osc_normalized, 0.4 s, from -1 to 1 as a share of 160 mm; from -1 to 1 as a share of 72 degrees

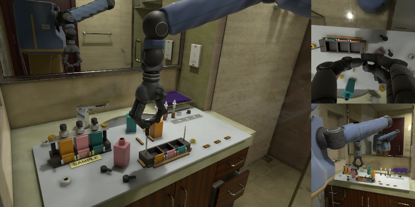R 702 -221 986, 0 1 -100, 14 99 1, 1, tips 0 -14 158, 15 10 160, -15 10 160. Base. Camera 192 242 1348, 67 -65 -37, -68 -73 6

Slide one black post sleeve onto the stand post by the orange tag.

[0.004, 0.000, -0.080, 0.026, -0.003, -0.011, 1.00, 0.000, 0.000, 0.000, 0.000, 0.000, 0.000, 0.000, 0.000, 0.000, 0.000, 0.000, 0.000]
